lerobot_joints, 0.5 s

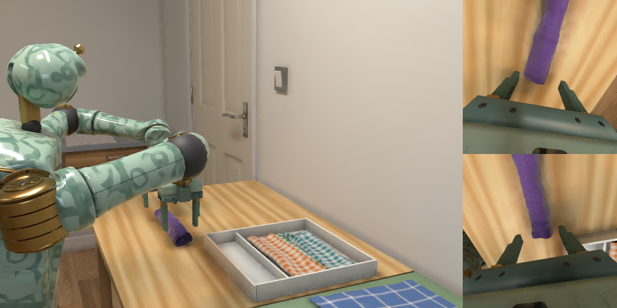R joints 117 -14 -103 67 -101 92 -37, 500 146 60, 0 5 -100, 100 -3 -1, 73. L joints 129 67 -118 106 -109 95 -84, 510 357 60, -1 -5 -100, -100 3 1, 79. Torso joints 170. Base. Camera 101 -1042 521, 41 89 -21, 91 -42 -1
{"right_j1.pos": 117.1, "right_j2.pos": -14.0, "right_j3.pos": -102.9, "right_j4.pos": 67.2, "right_j5.pos": -101.5, "right_j6.pos": 92.1, "right_j7.pos": -37.1, "right_grip.pos": 66, "left_j1.pos": 129.5, "left_j2.pos": 66.6, "left_j3.pos": -117.6, "left_j4.pos": 106.5, "left_j5.pos": -109.5, "left_j6.pos": 95.3, "left_j7.pos": -83.8, "left_grip.pos": 72, "t1.pos": 170.4, "forward.pos": 0.0, "left.pos": 0.0, "turn_left.pos": 0.0}

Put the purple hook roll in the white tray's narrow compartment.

{"right_j1.pos": 116.1, "right_j2.pos": -14.3, "right_j3.pos": -103.5, "right_j4.pos": 66.6, "right_j5.pos": -101.8, "right_j6.pos": 91.3, "right_j7.pos": -37.1, "right_grip.pos": 66, "left_j1.pos": 127.9, "left_j2.pos": 65.7, "left_j3.pos": -117.4, "left_j4.pos": 105.8, "left_j5.pos": -109.3, "left_j6.pos": 93.6, "left_j7.pos": -82.9, "left_grip.pos": 72, "t1.pos": 170.3, "forward.pos": 0.0, "left.pos": 0.0, "turn_left.pos": 0.0}
